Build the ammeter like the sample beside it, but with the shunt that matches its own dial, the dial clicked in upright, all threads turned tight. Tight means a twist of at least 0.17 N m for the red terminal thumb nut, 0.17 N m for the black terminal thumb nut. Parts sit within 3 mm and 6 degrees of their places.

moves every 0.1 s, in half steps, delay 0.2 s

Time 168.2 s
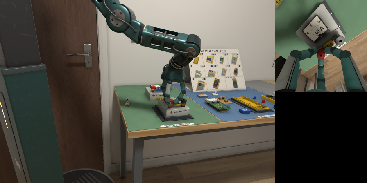C520 R539566408501600500560500420024t500480653i517510653m482510653e488486406

R499500497501588498500t500504498i496498498m505497497
R498500499500610500500t500509496i492495495m510494494
R497500501500614500500t500513494i488493492m514491492
R499500502500614500500i487492492
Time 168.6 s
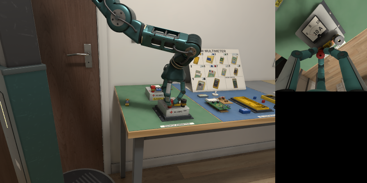C520 R539566408500600500542500409021t500480653i514508653m483510653e485489406

R499498502501614498500
R499498502501616498500m513492493
R499498502499614497500t500509497i490494495m510494495
R501498503499612497500t500503499i497498499m503498499
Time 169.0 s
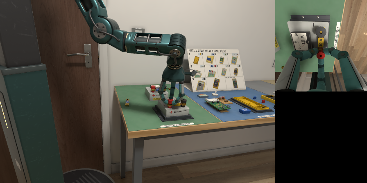C520 R539566408499600500453499412018t500482652i514508652m484509652e466501409

R501498503499604497500t500499500i501500500m499500500
R503498504499568497500i501501500m499501500
R503498504499524497500t500498499i501501499m498501499
R500500500500466500500t500497500i501501499m498501500
